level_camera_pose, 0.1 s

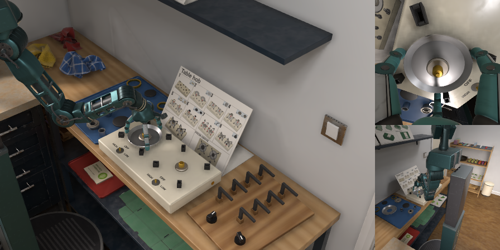R -180 1261 1494, 0 100 0, -75 0 -66, 145, tips 0 -80 153, 71 41 152, -70 40 153. Base. Camera 1343, 0 63 78, 100 0 0
R455815623500600500425500434145t500500500i500500500m500500500 B500500500

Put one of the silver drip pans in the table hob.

R455813624500600500425500434147t500496499i501501500m499501500
